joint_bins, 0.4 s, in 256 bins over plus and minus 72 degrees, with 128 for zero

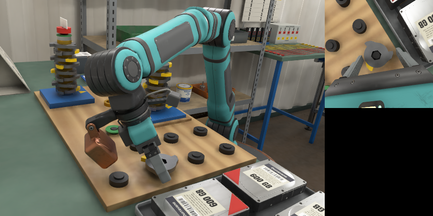R joints -41 28 71 20 99 49, 616 589 900, -45 6 -89, 14 99 0, 94. Camera 833 1107 1255, -35 -86 -38, -93 35 8

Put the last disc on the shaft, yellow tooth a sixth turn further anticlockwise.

128 128 128 128 128 128 155
